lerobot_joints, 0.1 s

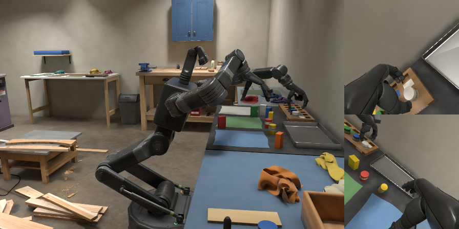R joints 137 52 -78 117 -91 98 -116, 483 -196 193, 0 0 -100, 100 0 0, 96, tips 15 -12 123, 21 106 124, 4 106 125, -13 107 122, -28 104 102. L joints 124 17 -95 56 82 -67 33, 753 101 97, 1 2 -100, -99 14 0, 54, tips 15 -12 124, 24 -81 126, 7 -81 126, -10 -41 66, -21 -39 60. Torso joints 102. Base. Camera 320 -1647 459, -17 96 -24, 99 17 -2
{"right_j1.pos": 137.2, "right_j2.pos": 52.4, "right_j3.pos": -77.7, "right_j4.pos": 117.0, "right_j5.pos": -91.2, "right_j6.pos": 97.7, "right_j7.pos": -116.0, "right_grip.pos": 100, "right_thumb_x.pos": 14.9, "right_thumb_y.pos": -12.0, "right_thumb_z.pos": 123.1, "right_index_x.pos": 21.1, "right_index_y.pos": 105.6, "right_index_z.pos": 124.2, "right_middle_x.pos": 3.9, "right_middle_y.pos": 106.3, "right_middle_z.pos": 125.3, "right_ring_x.pos": -12.6, "right_ring_y.pos": 106.7, "right_ring_z.pos": 121.6, "right_little_x.pos": -28.2, "right_little_y.pos": 104.3, "right_little_z.pos": 102.2, "left_j1.pos": 123.7, "left_j2.pos": 17.0, "left_j3.pos": -94.9, "left_j4.pos": 55.8, "left_j5.pos": 81.9, "left_j6.pos": -67.2, "left_j7.pos": 33.4, "left_grip.pos": 57, "left_thumb_x.pos": 14.8, "left_thumb_y.pos": -11.8, "left_thumb_z.pos": 124.4, "left_index_x.pos": 24.2, "left_index_y.pos": -81.0, "left_index_z.pos": 125.6, "left_middle_x.pos": 6.6, "left_middle_y.pos": -81.0, "left_middle_z.pos": 125.7, "left_ring_x.pos": -9.7, "left_ring_y.pos": -40.7, "left_ring_z.pos": 65.7, "left_little_x.pos": -21.0, "left_little_y.pos": -38.8, "left_little_z.pos": 59.9, "t1.pos": 101.8, "forward.pos": 0.0, "left.pos": 0.0, "turn_left.pos": 0.0}

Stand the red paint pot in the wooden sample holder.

{"right_j1.pos": 137.2, "right_j2.pos": 52.4, "right_j3.pos": -77.7, "right_j4.pos": 117.0, "right_j5.pos": -91.1, "right_j6.pos": 97.7, "right_j7.pos": -116.0, "right_grip.pos": 100, "right_thumb_x.pos": 14.9, "right_thumb_y.pos": -12.0, "right_thumb_z.pos": 123.1, "right_index_x.pos": 21.1, "right_index_y.pos": 105.6, "right_index_z.pos": 124.2, "right_middle_x.pos": 3.9, "right_middle_y.pos": 106.3, "right_middle_z.pos": 125.3, "right_ring_x.pos": -12.6, "right_ring_y.pos": 106.7, "right_ring_z.pos": 121.6, "right_little_x.pos": -28.2, "right_little_y.pos": 104.3, "right_little_z.pos": 102.2, "left_j1.pos": 124.0, "left_j2.pos": 17.2, "left_j3.pos": -94.9, "left_j4.pos": 56.9, "left_j5.pos": 81.7, "left_j6.pos": -67.5, "left_j7.pos": 34.2, "left_grip.pos": 57, "left_thumb_x.pos": 14.9, "left_thumb_y.pos": -11.6, "left_thumb_z.pos": 124.4, "left_index_x.pos": 24.2, "left_index_y.pos": -81.2, "left_index_z.pos": 125.6, "left_middle_x.pos": 6.6, "left_middle_y.pos": -81.1, "left_middle_z.pos": 125.7, "left_ring_x.pos": -9.7, "left_ring_y.pos": -40.6, "left_ring_z.pos": 65.0, "left_little_x.pos": -20.8, "left_little_y.pos": -38.6, "left_little_z.pos": 60.0, "t1.pos": 101.8, "forward.pos": 0.0, "left.pos": 0.0, "turn_left.pos": 0.0}
